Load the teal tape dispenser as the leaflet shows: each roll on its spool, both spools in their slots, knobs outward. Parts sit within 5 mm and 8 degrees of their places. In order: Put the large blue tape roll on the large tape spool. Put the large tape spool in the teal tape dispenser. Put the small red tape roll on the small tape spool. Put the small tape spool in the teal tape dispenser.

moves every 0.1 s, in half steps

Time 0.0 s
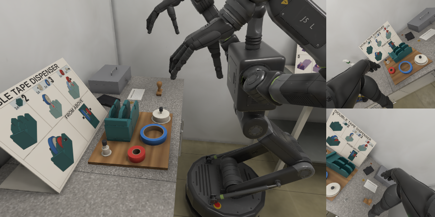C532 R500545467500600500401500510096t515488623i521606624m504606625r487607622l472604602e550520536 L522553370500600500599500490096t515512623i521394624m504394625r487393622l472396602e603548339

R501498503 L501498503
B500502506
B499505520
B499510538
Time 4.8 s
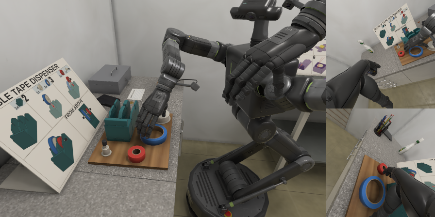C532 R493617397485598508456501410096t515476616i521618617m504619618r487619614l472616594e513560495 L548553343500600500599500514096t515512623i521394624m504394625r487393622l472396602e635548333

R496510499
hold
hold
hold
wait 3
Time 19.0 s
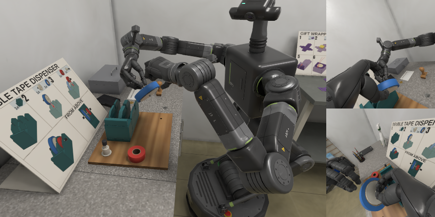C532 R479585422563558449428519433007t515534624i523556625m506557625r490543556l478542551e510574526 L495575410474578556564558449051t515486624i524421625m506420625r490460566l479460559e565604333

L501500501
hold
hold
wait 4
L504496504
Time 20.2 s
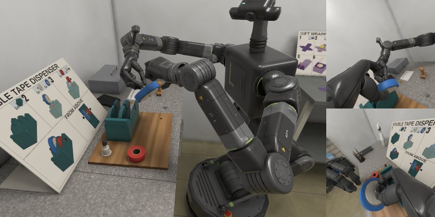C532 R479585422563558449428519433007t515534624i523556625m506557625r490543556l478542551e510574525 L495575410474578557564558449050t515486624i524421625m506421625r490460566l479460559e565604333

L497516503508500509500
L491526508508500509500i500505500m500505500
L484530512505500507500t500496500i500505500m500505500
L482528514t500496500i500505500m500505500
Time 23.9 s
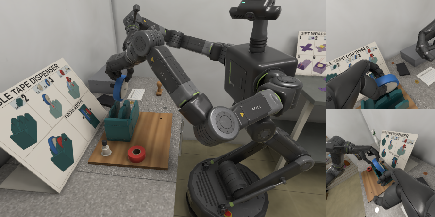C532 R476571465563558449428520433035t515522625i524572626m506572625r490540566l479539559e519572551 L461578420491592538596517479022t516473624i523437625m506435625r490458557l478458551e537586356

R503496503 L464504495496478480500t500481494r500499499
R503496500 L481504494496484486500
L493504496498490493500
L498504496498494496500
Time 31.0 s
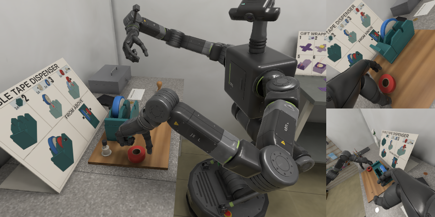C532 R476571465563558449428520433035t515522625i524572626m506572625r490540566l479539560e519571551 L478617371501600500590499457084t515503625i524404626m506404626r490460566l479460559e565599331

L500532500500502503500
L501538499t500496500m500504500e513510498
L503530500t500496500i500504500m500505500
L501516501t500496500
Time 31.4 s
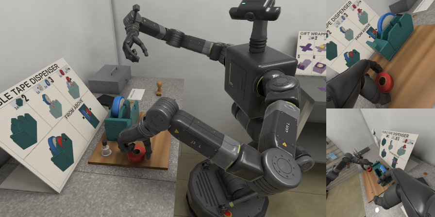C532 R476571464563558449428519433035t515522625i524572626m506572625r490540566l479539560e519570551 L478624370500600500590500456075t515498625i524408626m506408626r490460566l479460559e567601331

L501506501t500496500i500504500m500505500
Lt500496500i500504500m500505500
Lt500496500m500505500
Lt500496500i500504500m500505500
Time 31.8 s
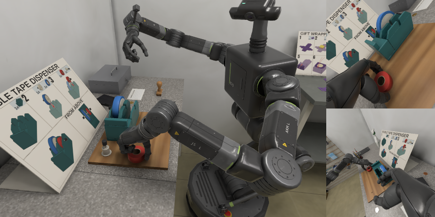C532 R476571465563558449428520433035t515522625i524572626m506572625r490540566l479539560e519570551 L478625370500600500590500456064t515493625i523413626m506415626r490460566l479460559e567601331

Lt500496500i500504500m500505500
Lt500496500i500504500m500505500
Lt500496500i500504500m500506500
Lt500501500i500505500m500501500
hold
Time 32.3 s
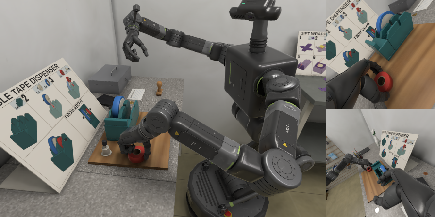C532 R476571465563558449428520433035t515522625i524572626m506572625r490540566l479539560e519570551 L478625370500600500590500456056t515490625i523419626m506420626r490460566l479460559e567601331

Li500500499m500501499
Lt500493500i500501500m500504499
Lt501488499i500503499m500506498r500500497l500500498
L501494501t501485499i500506500m500507499l501500497
L496478502r500500497
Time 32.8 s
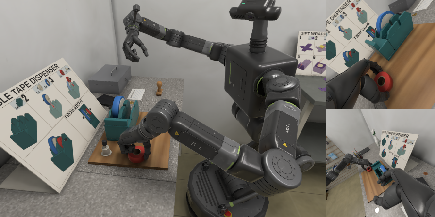C532 R476571465563558449428520433035t515522625i524572626m506572625r490540566l479539560e519570551 L478625370500600500590500456054t515489624i524420625m506421625r490460564l479460558e567601331

L485458502i499507500m500508499r500500497l501499498
L463436505500500497500t500487499r500500497l500500498
L444424506i499507499r500500497l500500498
L427422513
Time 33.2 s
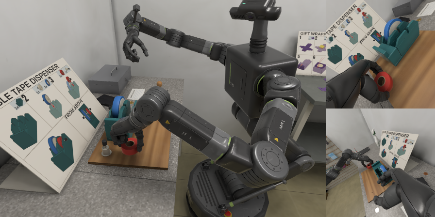C532 R476571464563558449428520433035t515522625i524572626m506572625r490540566l479539560e519570551 L471614371501600500590499456054t515489625i524420626m506421626r490460560l479460555e558597335

L419430516t501486499r500499497l500499498
L419460519
L426490517
L447510512499498504500r499499498l500499498
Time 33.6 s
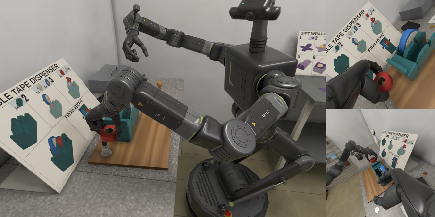C532 R476571465563558449428520433035t515522625i524572626m506572625r490540566l479539560e519570551 L454606374502600500590499456054t515490625i524421625m506421626r491459558l479459553e543589348

L469512505
L489508501
L499506499r500498499
hold
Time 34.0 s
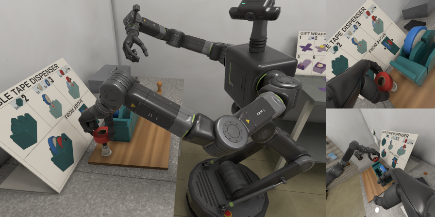C532 R476571465563558449428520433035t515522625i524572626m506572625r490540566l479539560e519570551 L450608375500600500590500457054t515490625i524421625m506421626r490459556l478458552e541590351

L503502500
hold
hold
hold
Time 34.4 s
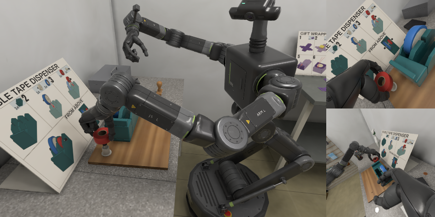C532 R476571465563558449428520433035t515522625i524572626m506572625r490540566l479539560e519570551 L450609375500600500590500457054t515490625i524421625m506421626r490457556l478458551e541590350

L503520500499500501500
L504540498
L504546498
L504534498e508514494
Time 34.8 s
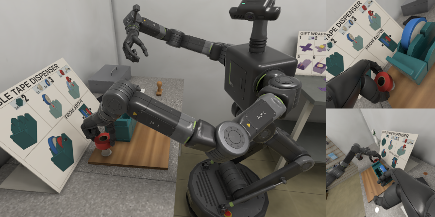C532 R476571465563558449428520433035t515522625i524572626m506572625r490540566l479539560e519570551 L450615375499600499590500457054t515490625i524421625m506421626r490457556l478458551e543594349

L504528501
L503526500
L503528500
L501528499
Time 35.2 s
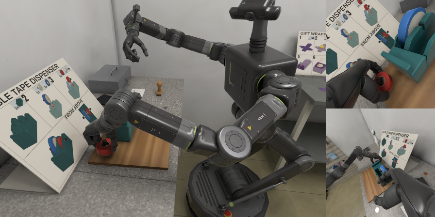C532 R476571465563558449428520433035t515522625i524572626m506572625r490540566l479539560e519570551 L450622375499600499590500457054t515490625i524421625m506421626r490457556l478458551e544596348

L501518501
L501508501
hold
hold
L503498500t500489499i500505500m500506499
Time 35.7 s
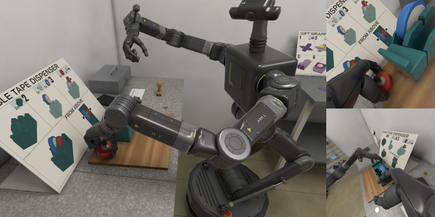C532 R476571465563558449428520433035t515522625i524572626m506572625r490540566l479539560e519570551 L450624375499600499590500457054t515490625i524421625m506421626r490457556l478458551e544598348

Lt500496500i500502500m500502500
L503486500t500501500i500499500m500499500
L501470501t500501500i500499500m500499500
L501458501t500502500i500498500m500498500
L503458503t500502500i500497500m500498500
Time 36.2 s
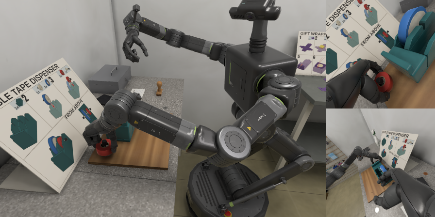C532 R476571465563558449428520433035t515522625i524572626m506572625r490540566l479539560e519570551 L450620375499600499590500457058t515492625i524419625m506419626r490457556l478458551e544596349

L504464501t500505500i500494500m500493500r500501501l500501501
L503474500t500505500i500492500m500491500r500501502l500502504
L503486500t500503500r500502506l500501503
L501492501r500501504l501502503
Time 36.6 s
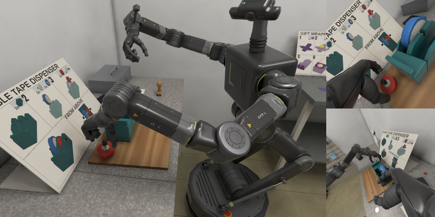C532 R476571465563558449428520433035t515522625i524572626m506572625r490540566l479539560e519570551 L450615374499600499590500457070t515496625i524411626m506411626r490459558l478460554e543593349

Lr500503504l501501504
Lr500502503l501501504
Lr500501503
L501496499503504503500t500495500i500505500m500505500r500499504l500500502
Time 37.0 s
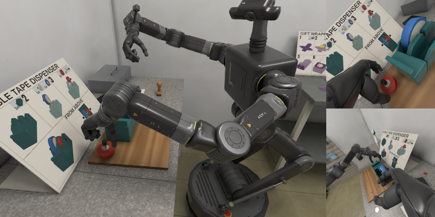C532 R476571465563558449428520433035t515522625i524572626m506572625r490540566l479539560e519570551 L450615375499600499590500457071t515496625i524410625m506410626r490461563l479461558e543593349

L502492494509508505500t500489500i500511500m500511500
L504492493509514505500t500489500i500512500m500512500
L505498497504520501500t500490500i500512500m500512500
L504502504497522497500t500490500i500512500m500512500
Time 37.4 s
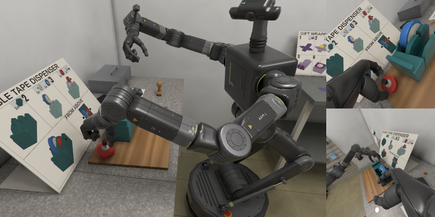C532 R476571465563558449428520433035t515522625i524572626m506572625r490540566l479539560e519570551 L450614374497600504586504449048t515485625i524423626m506422626r490460566l479461559e543594349

L503504508493518496500t500491500i500505500m500506500
L502502507491510498500t500499500m500502499
L503504503496504499500t500497499i499504499m500504499r500500499l500500499
Lt500499500i500503500m500502500r499500500l501500500
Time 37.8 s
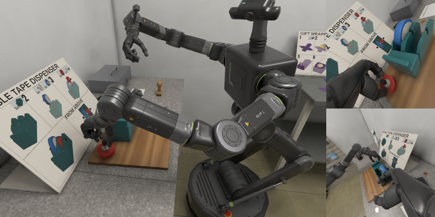C532 R476571465563558449428520433035t515522625i524572626m506572625r490540566l479539560e519570551 L451615375499600500581500441035t515479625i524429625m506429625r490460566l478461559e541593351

Lt500498500i500501500m500501500
Lt500493499i500502500m500502499r500500499l500500499
Lt500499500i500501500m500501500r501500500l500500501
Lt500495499i500503499m500503499r500500499l500500499
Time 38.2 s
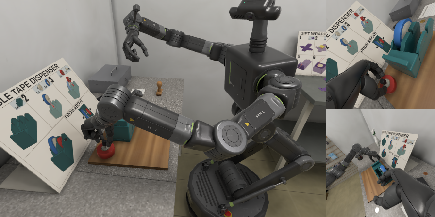C532 R476571465563558449428520433035t515522625i524572626m506572625r490540566l479539560e519570551 L451615375499600500581501441027t515474624i524433625m506433625r490460566l479461559e541593351

Lt500499500i500502500m500501500r500500501l500500501
L501502501t500497500i500504500m500504500
L503504500499500499500t500497501
L503504500i500504500m500504500
Lt500496500i500504500m500504500
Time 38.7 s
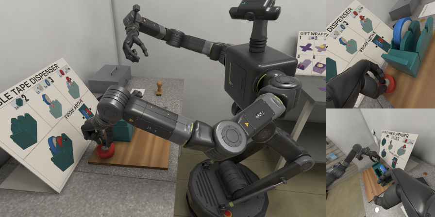C532 R476571465563558449428520433035t515522625i524572626m506572625r490540566l479539560e519570551 L451616374500600500581500441019t515471625i524437625m506436625r490460566l478461560e541593351

Lt500495500i500504500m500504500
Lt500495499i500504500m500504500
Lt500496500i500505500m500504500
Lt499500500i500505500m500504500
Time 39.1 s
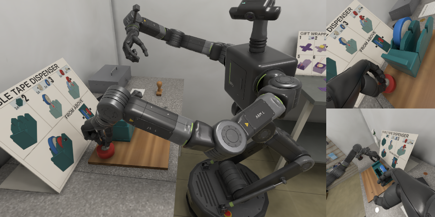C532 R476571465563558449428520433035t515522625i524572626m506572625r490540566l479539560e519570551 L451616374500600499581500441011t515467624i524441626m506441625r490460566l478461560e541593351

Lt500501500i500499500m500504500
Lt500497499i499502499m501500500
Lt501490498i499503499m500501499r500499498l501500499
Lt501488497i499505499m500502499r500500497l501500497
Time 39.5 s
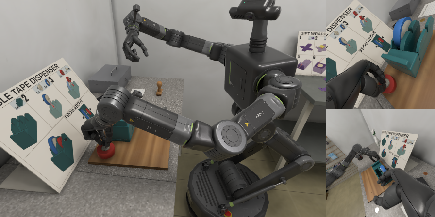C532 R476571465563558449428520433035t515522625i524572626m506572625r490540566l479539560e519570551 L451616374500600499581500441011t515468624i524442625m506443625r490460566l478461560e541593351

Lt501490497m500503498
L501494501t501491497i499506498m500504498r500500497l501500497
L501478501499500501500m500505498r500500497l501499497
L503454503498504506500r500500497
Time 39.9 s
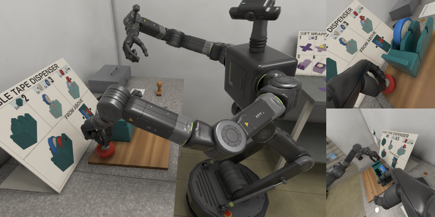C532 R476571465563558449428520433035t515522625i524572626m506572625r490540566l479539560e519570551 L451616374500600499581500441008t515466624i524442626m506442625r490460563l479461556e541593351

L507426504492510512500
L512408508486516519500r500500497l500500498
L516410512482520524500e510466485
L518424516482522527500t502489497i499506498r500499497l500500498
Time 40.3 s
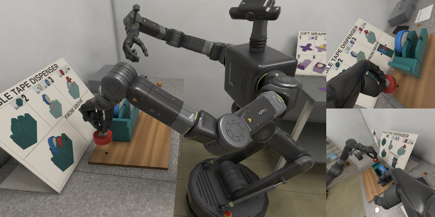C532 R476571465563558449428520433035t515522625i524572626m506572625r490540566l479539560e519570551 L452599376487599491574504433008t515466624i524443626m507443625r490460559l479460553e542586349

L519442517482522527500t502487496i498507497m499505497l500499498
L521454519482522527500m499506497
L524464521480522525500r499499499
L524470524479522527500m500505498l500499499
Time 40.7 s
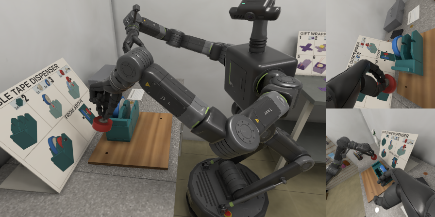C532 R476571465563558449428520433035t515522625i524572626m506572625r490540566l479539560e519570551 L455589379467593482562507422008t515466624i523442625m506443625r490459557l479459551e546585345

L527476527479522527500r500499499
L527484527482522527500
L529488531482522527500
L527492532480522525500r499498499
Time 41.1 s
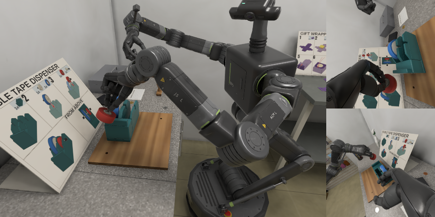C532 R476571465563558449428520433035t515522625i524572626m506572625r490540566l479539560e519570551 L459585384446581476548506412008t515466624i523442625m506443625r490458556l478459551e550588341

L527496532480522525500
L529498534480522525500
L530500535480522525500
L529502537480522525500
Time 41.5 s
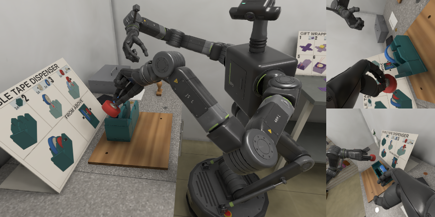C532 R476571465563558449428520433035t515522625i524572626m506572625r490540566l479539560e519570551 L464585391429566476533500406008t515466624i523442625m506443625r490457556l478458551e554591337

L528506538480522525500
L528508538480522525500
L526510540479522527500
L526512540477522525500
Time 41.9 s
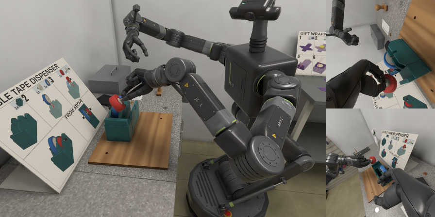C532 R476571465563558449428520433035t515522625i524572626m506572625r490540566l479539560e519570551 L469586399415548479519491402008t515466624i523442625m506443625r490457556l478458551e558595335

L528514541479524524500
L526514540479524524500
L524516540479522527500
L521518540479522527500
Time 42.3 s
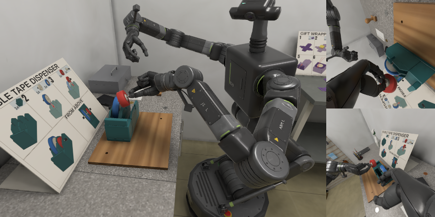C532 R476571465563558449428520433035t515522625i524572626m506572625r490540566l479539560e519570551 L474588407405529488506478403008t515466624i523442625m506443625r490457556l478458551e561599334

L519520539479522524500
L518518534477522525500
L513520530477520525500
L509522526476520524500
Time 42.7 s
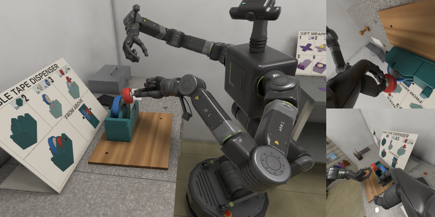C532 R476571465563558449428520433035t515522625i524572626m506572625r490540566l479539560e519570551 L476592414401513498497465406008t515466624i523442625m506443625r490457556l478458551e563602333

L504522520479518521500
L501520511481516518500
L500516506488512513500
L501510501493506507500
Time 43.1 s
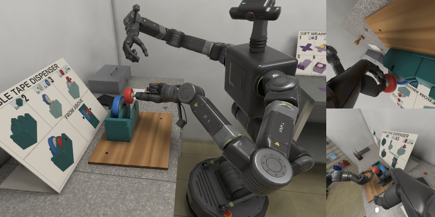C532 R476571465563558449428520433035t515522625i524572626m506572625r490540566l479539560e519570551 L477596418401498510492451413008t515466624i523442625m506443625r490457556l478458551e565603333

L501506501
L501502501
L501502501
L503502500
